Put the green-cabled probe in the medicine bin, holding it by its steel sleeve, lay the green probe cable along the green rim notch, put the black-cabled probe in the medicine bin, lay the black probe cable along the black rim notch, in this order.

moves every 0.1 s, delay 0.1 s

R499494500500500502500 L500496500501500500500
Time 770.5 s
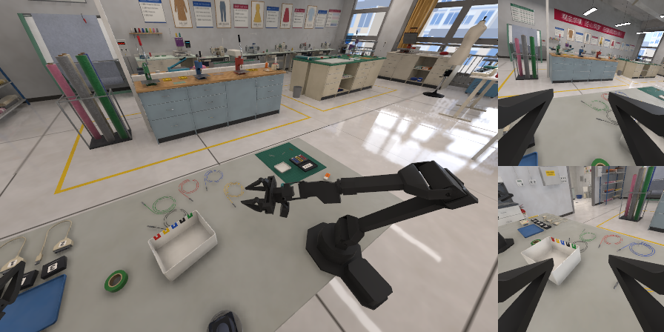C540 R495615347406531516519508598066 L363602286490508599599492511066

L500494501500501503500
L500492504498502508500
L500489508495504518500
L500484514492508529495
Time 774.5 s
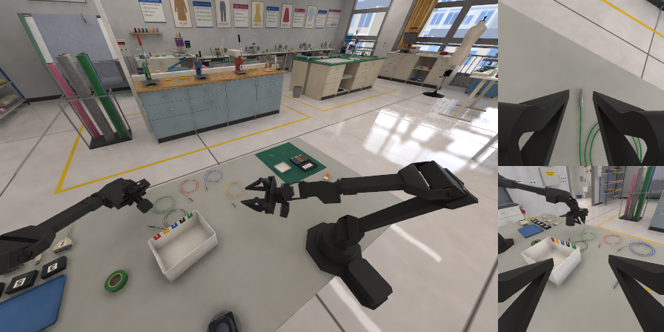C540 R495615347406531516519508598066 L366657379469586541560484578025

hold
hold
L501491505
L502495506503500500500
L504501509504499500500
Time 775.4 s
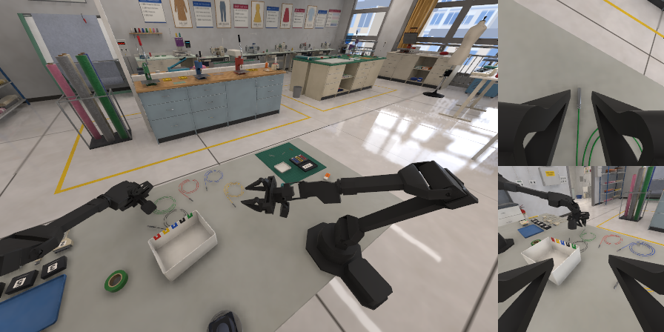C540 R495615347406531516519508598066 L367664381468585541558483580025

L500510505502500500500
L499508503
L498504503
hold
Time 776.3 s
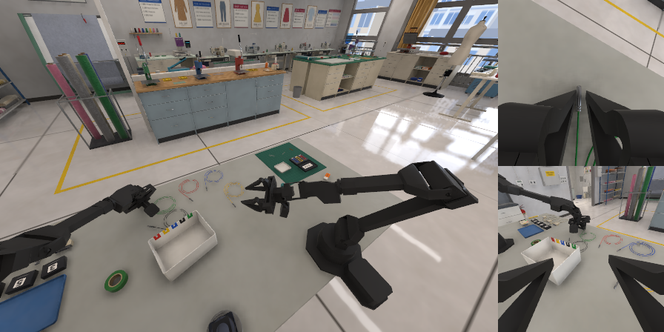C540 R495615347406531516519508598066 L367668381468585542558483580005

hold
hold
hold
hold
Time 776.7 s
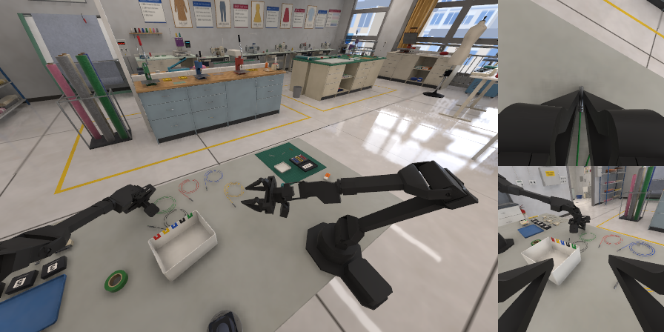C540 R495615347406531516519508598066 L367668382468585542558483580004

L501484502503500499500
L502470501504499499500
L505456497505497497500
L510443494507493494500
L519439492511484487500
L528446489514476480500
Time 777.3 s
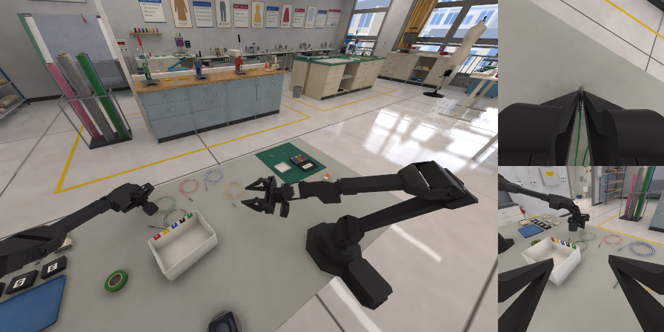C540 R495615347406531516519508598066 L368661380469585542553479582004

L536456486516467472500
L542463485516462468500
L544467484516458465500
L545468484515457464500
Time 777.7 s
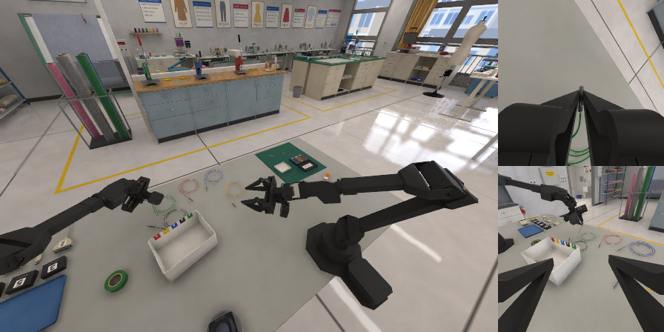C540 R495615347406531516519508598066 L379653375478588543508458590004

L545469484513456463500
L544469483512456463500
L544470483510456463500
L543470483508456463500
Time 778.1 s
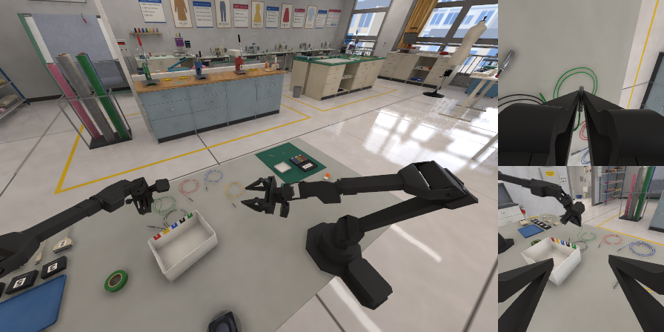C540 R495615347406531516519508598066 L392650369491589545444458572004

L544469483506457462500
L544468482504457462500
L545468482502456462500
L545469481500456462500
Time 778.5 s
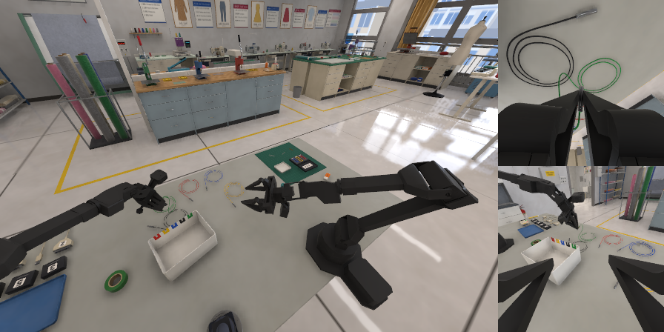C540 R495615347406531516519508598066 L406646362504589546405489529004

L545470481498457463500
L544471481496457464500
L542470482495459467500
L539469484494462471500
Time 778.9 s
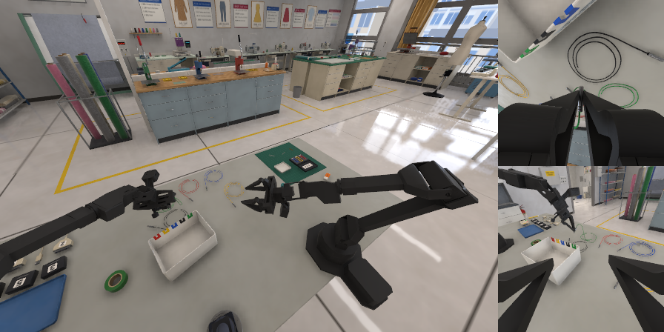C540 R495615347406531516519508598066 L420642356515588545407529475004

L531473487494471479500
L522477492495479485500
L513478498
hold
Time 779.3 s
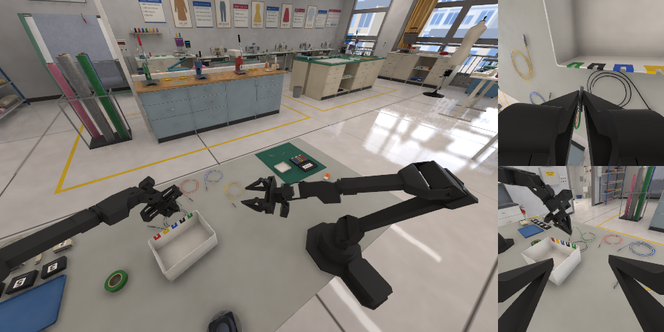C540 R495615347406531516519508598066 L429640351520589542430543443004

L504482503503498497500
hold
L503483503
hold
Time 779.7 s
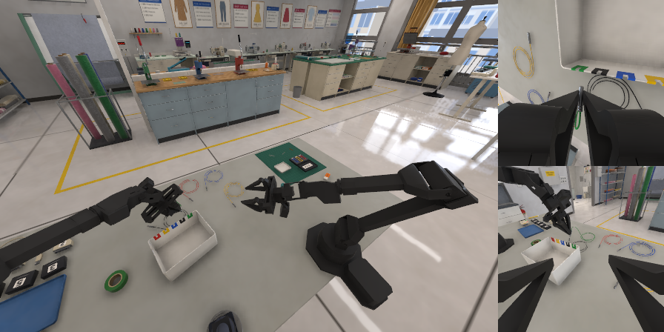C540 R495615347406531516519508598066 L430640351520589542432543441004

L506487499502501499500
L511493494499501500500
L521499484495501501500
L532504474492501502500
L541508466489501503500
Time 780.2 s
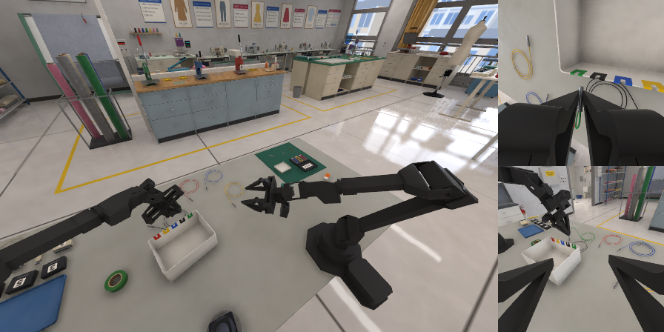C540 R495615347406531516519508598066 L432641348519591538432540439004

L546509462487501503500
L544515464487501503500
L537521469489501503500
L528530476491500503500
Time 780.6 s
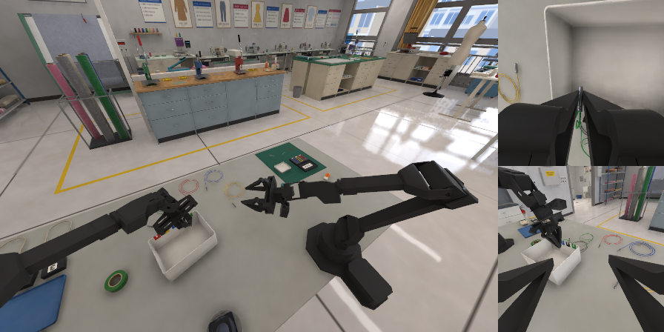C540 R495615347406531516519508598066 L446647335515596523430527434004

L521536483493500503500
L514536489496500502500
L509530494498500501500
L506520498
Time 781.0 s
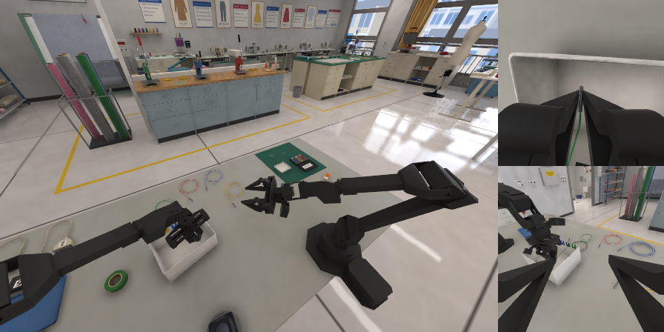C540 R495615347406531516519508598066 L452660329511598514429518432004

L502513500
L501506501
hold
hold
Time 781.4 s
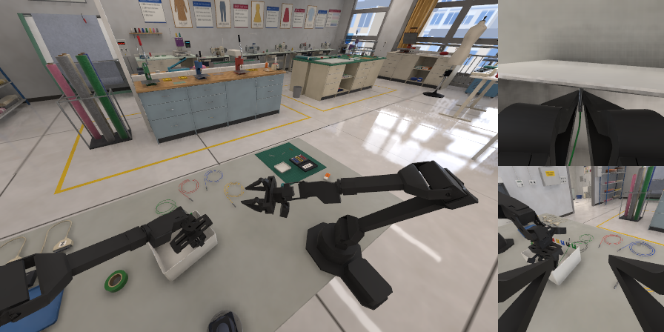C540 R495615347406531516519508598066 L452666328510599513429517432004

hold
L502497501501500499512
hold
hold
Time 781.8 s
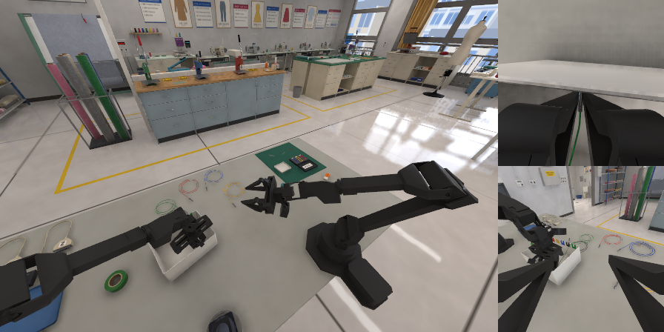C540 R495615347406531516519508598066 L452666328510599514429517432009

hold
L501496501
L502486503502500498500
L502471506503500497500
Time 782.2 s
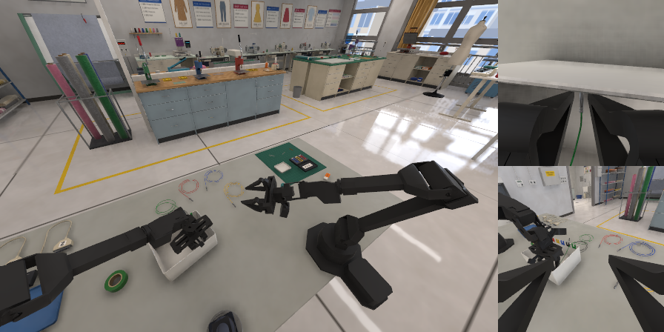C540 R495615347406531516519508598066 L452666328510599514429517432016

L498454511505499498500
L494435517508499499504
L484426526513498502500
L473428532517498506507
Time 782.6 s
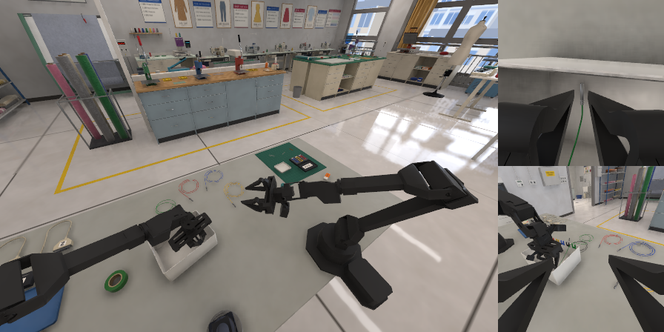C540 R495615347406531516519508598066 L451658330508598515429517432020

L463436537520497510500
L458442539522497512500
L463449534521497511500
L472456527517498508500
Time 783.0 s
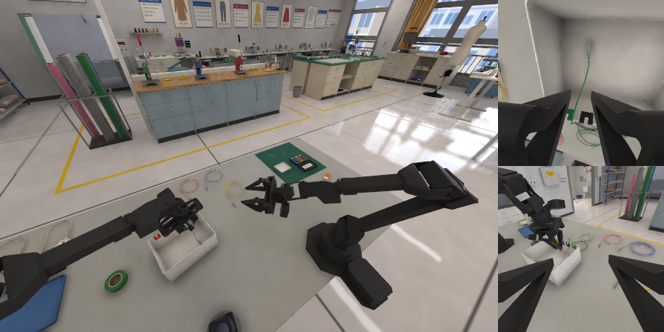C540 R495615347406531516519508598066 L439644340495595532428519433024

L483464517512498505500
L492471510508499501503
hold
hold
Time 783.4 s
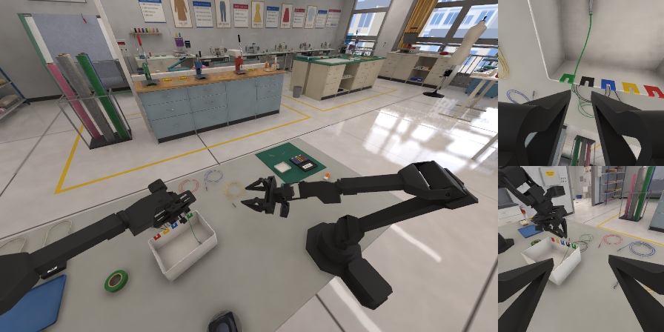C540 R495615347406531516519508598066 L433640345487591540427518434027

hold
hold
hold
hold
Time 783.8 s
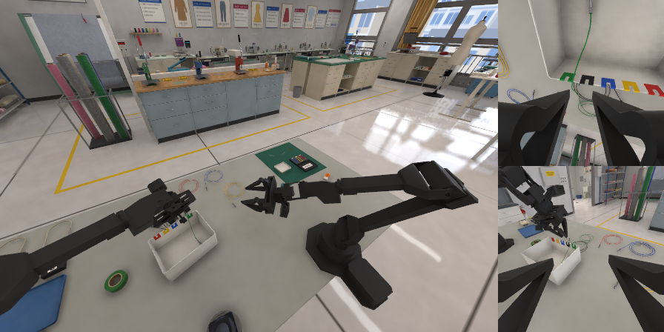C540 R495615347406531516519508598066 L433640345487591540427519434027

hold
L500477504505500498500
hold
hold
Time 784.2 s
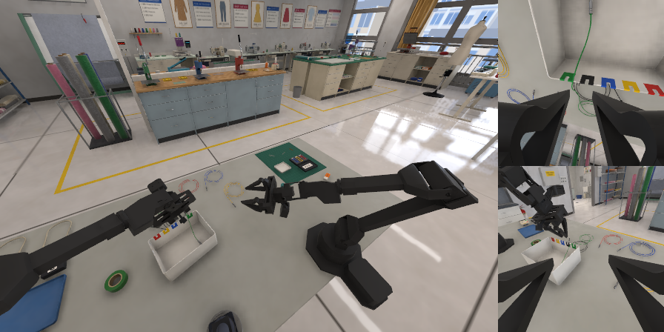C540 R495615347406531516519508598066 L433640345487591540427519434027

hold
hold
hold
hold
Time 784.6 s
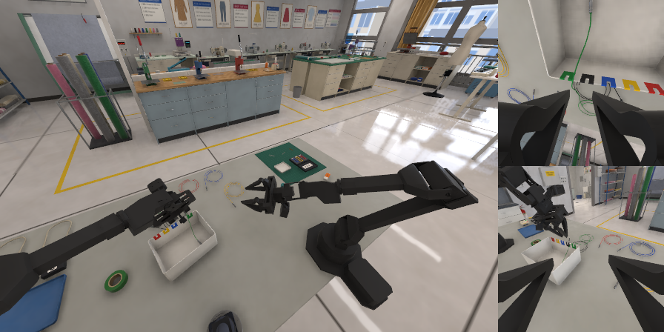C540 R495615347406531516519508598066 L433640345486590540427519434027

hold
hold
hold
hold
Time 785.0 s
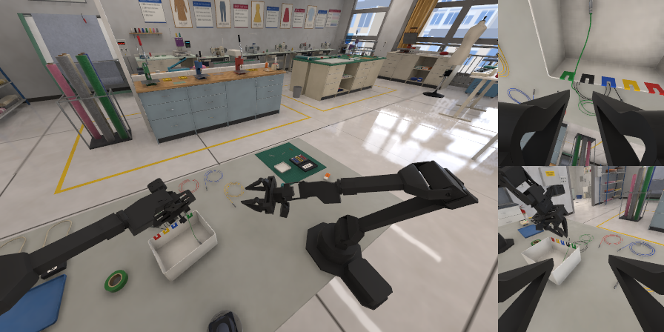C540 R495615347406531516519508598066 L433640345486590541427519434027

hold
L505489504503501499497
L510499505503503500493
L514510507502505501500
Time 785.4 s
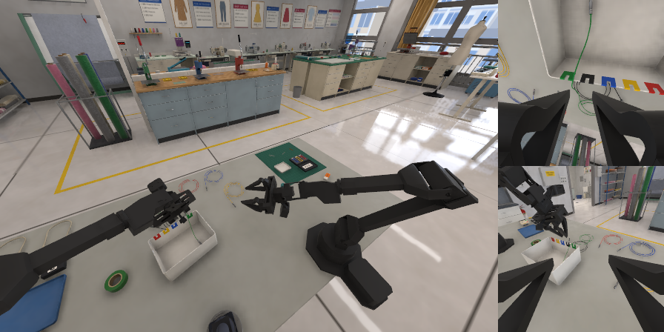C540 R495615347406531516519508598066 L433639345486590541427519434021

L516520509501507502500
L512521509501505502500
L506519510501503501500
L502513509
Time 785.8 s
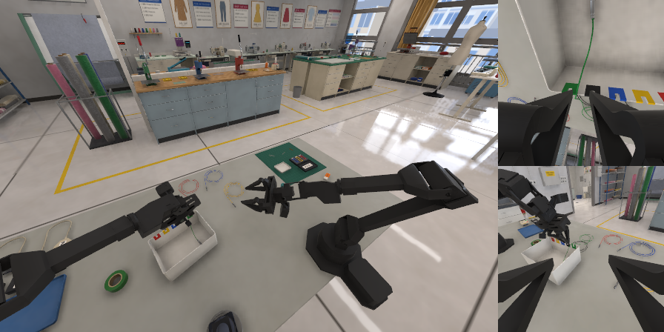C540 R495615347406531516519508598066 L436648346486590540423515438020

L500507508502500499500
L499501507
hold
hold
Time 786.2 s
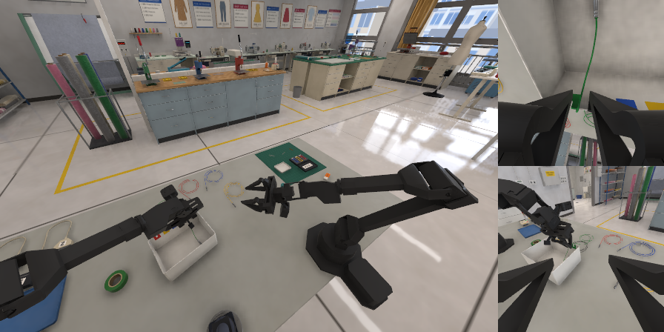C540 R495615347406531516519508598066 L437652348486590540423515439020

L500495503501500500480
hold
hold
hold
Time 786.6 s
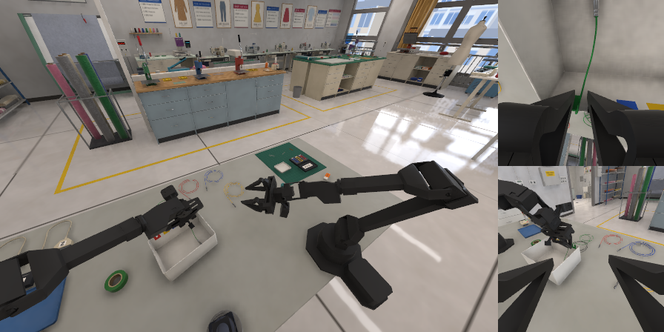C540 R495615347406531516519508598066 L436653348485591540423515438006

L500492504502500499500
hold
L500490504
L501479504503500498500
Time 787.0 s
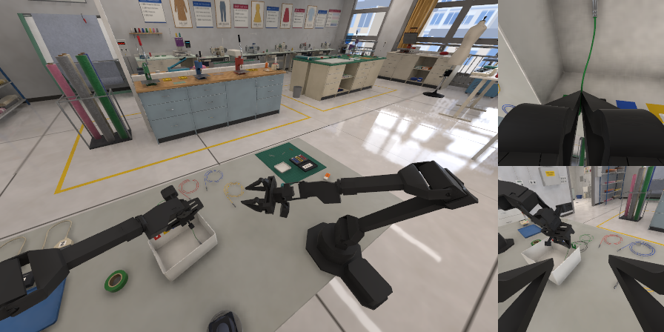C540 R495615347406531516519508598066 L436653348485591540423515438000

L501467505504500497500
L500460508504498496500
L499458512505496495500
L499465514505494495500
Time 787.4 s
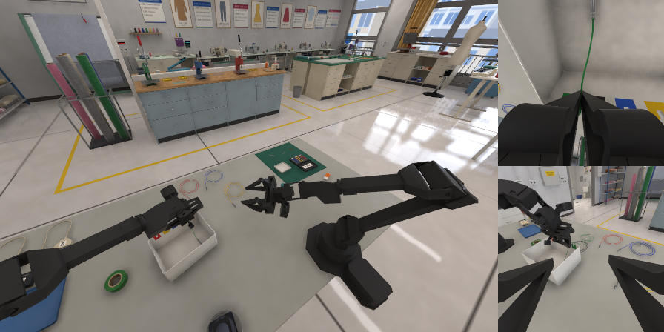C540 R495615347406531516519508598066 L436650348485591539423514438000

L500475514504493495500
L502482511
L502489508
L502493505502498498500
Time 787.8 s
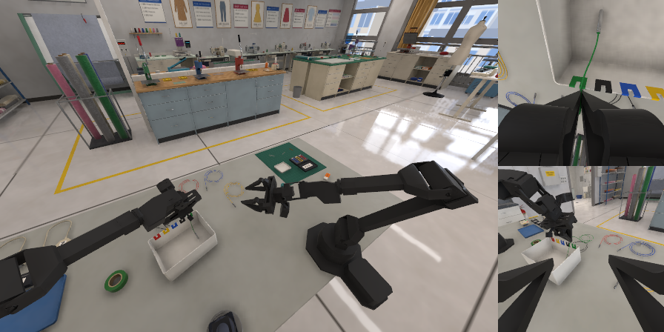C540 R495615347406531516519508598066 L436645351486590540428518434000

hold
hold
hold
L502492506
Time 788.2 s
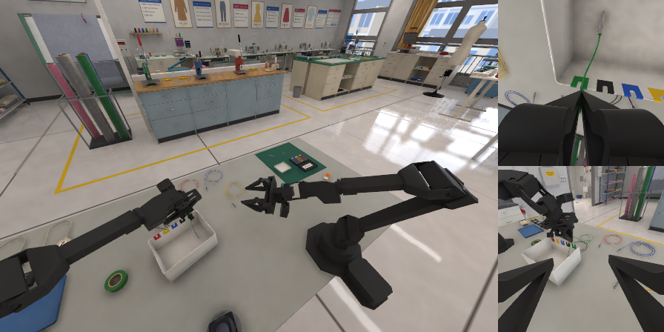C540 R495615347406531516519508598066 L436646351486590540428519433000

L502493508
L500493511
L499494513502500498500
L496495515
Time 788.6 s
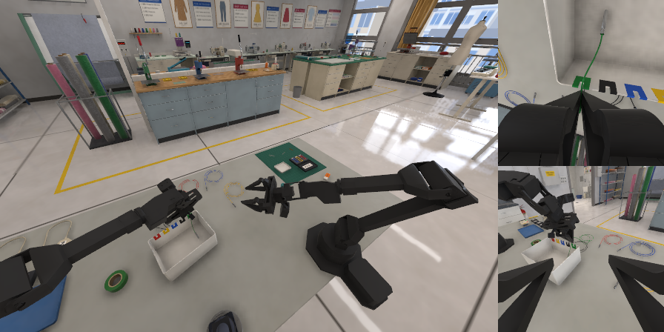C540 R495615347406531516519508598066 L436646353486590540429519433000

L495497515
L495499515
L496500513
L498499511
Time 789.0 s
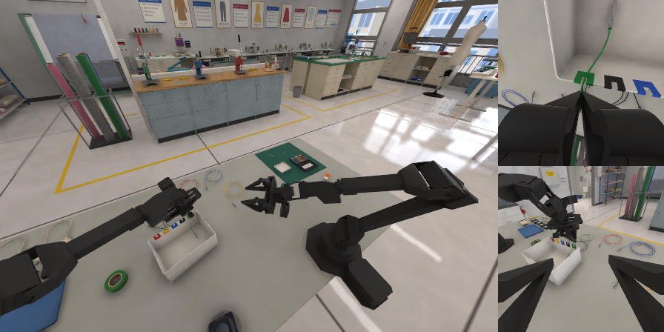C540 R495615347406531516519508598066 L434649356486591540429519432000

L500498509
hold
L501493506
hold
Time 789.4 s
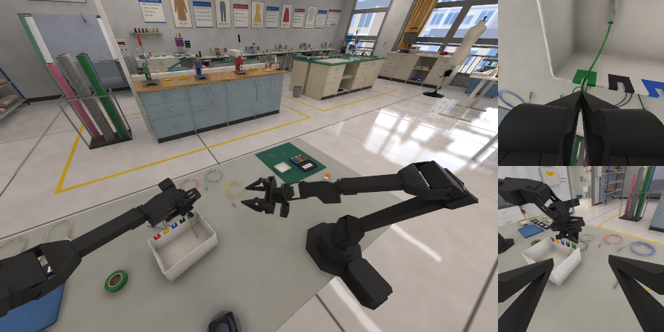C540 R495615347406531516519508598066 L433651357486591540429519432000

hold
L501491505502501499514
hold
hold
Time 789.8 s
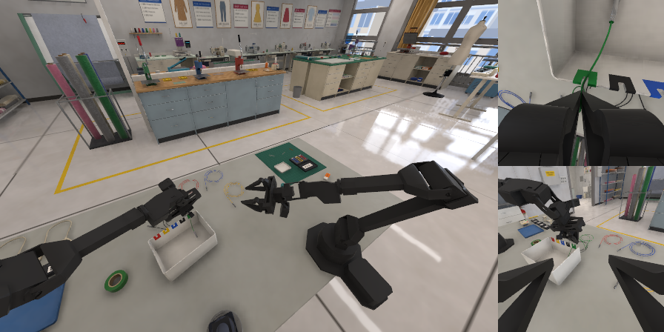C540 R495615347406531516519508598066 L433651357486591540428519433000

hold
hold
hold
hold
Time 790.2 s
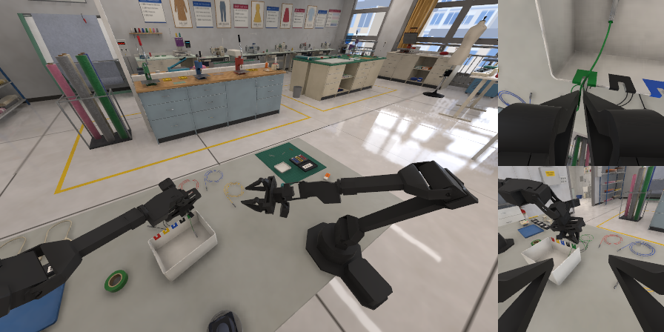C540 R495615347406531516519508598066 L433651357486591540428519433013

hold
L502486504503500498500
L503474501504500498500
L506460497504500497507
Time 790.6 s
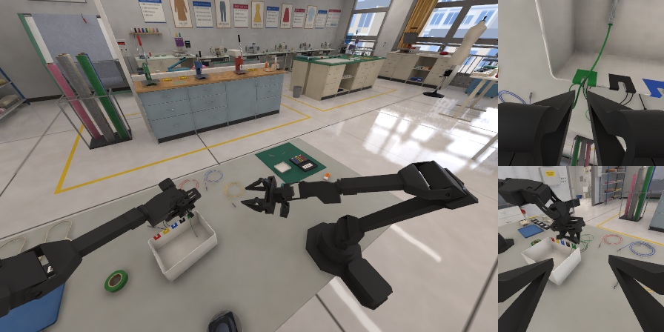C540 R495615347406531516519508598066 L433651357486591540428519433014

L509445491505500497500
L513434488506501496510
L515437486506501496500
L513448487
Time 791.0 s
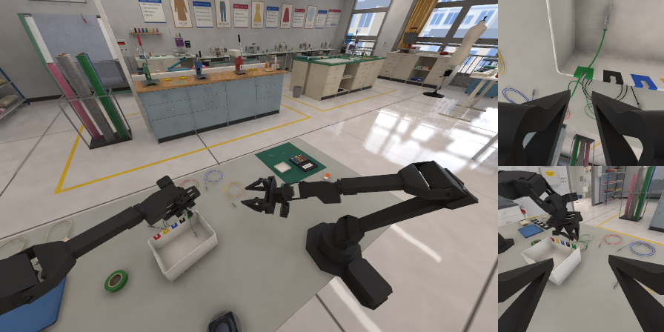C540 R495615347406531516519508598066 L435642354486590540428519433027

L509461492
hold
hold
hold
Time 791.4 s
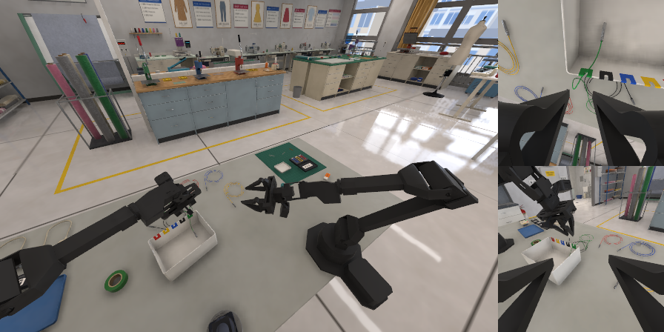C540 R495615347406531516519508598066 L437637351487590541428519434027

L496476502504504498500
L490478503503510499500
L481479502503522502500
L472481502503532505500
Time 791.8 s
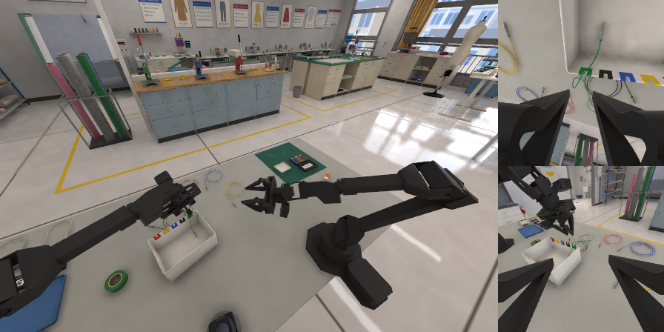C540 R495615347406531516519508598066 L436636351488590541423518439027

L464480502504542507500
L459479501505549508500
L456479500507553509500
L455481499509553509500
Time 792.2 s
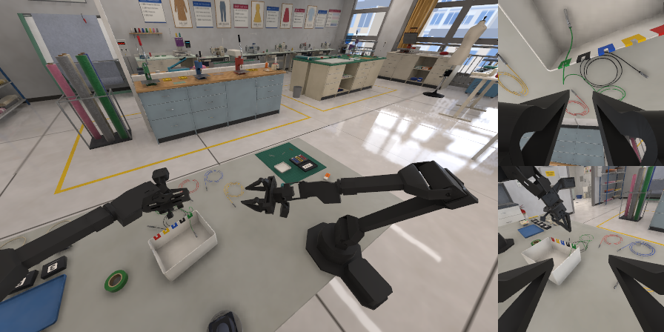C540 R495615347406531516519508598066 L425636351500590544401507486027

L456488498509554509500
L458497498508554508500
L458510497505555506500
L458521497502555504500
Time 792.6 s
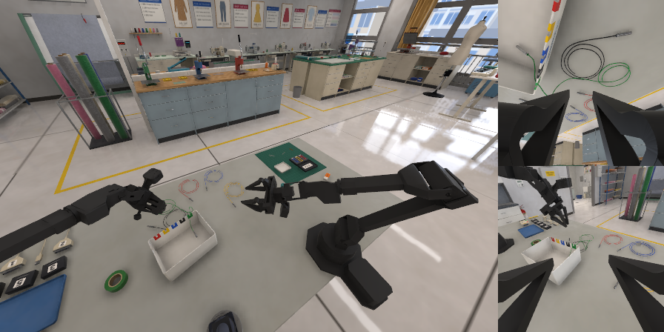C540 R495615347406531516519508598066 L411637350518589542415493552027

L459526497503555502500
L461533497502555501500
L464530497504551499500
L468523500505546497500
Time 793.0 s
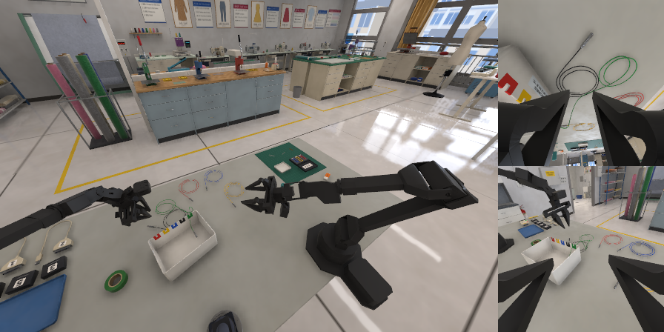C540 R495615347406531516519508598066 L396648348536590525467487594027

L475513503506534496500
L482507504505524496500
L491501504503513497500
hold
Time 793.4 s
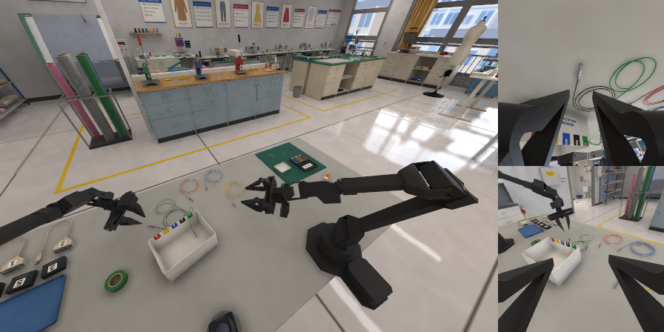C540 R495615347406531516519508598066 L388655348546588513506483598027

hold
L501492505
L501493506503500500497
L504498508503502500500
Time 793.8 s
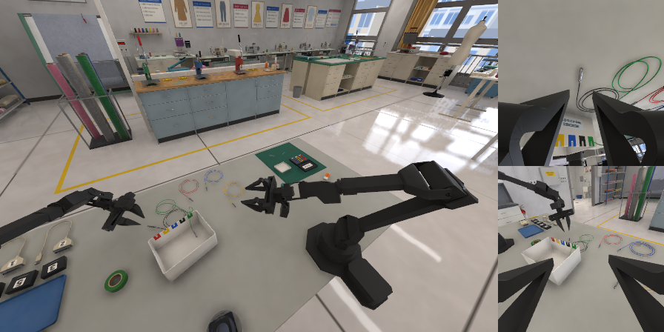C540 R495615347406531516519508598066 L387656348547587511508483598026

L508504510503503501500
L511512512503505501500
L513517512503505502500
L511519509
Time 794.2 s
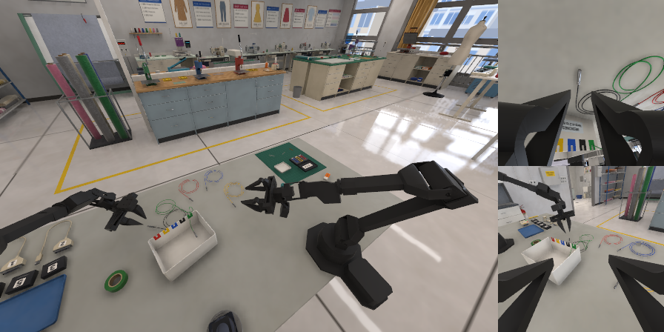C540 R495615347406531516519508598066 L389659349547588510512483598024

L507518506
L504513504502501500500
L501510502
L501506501
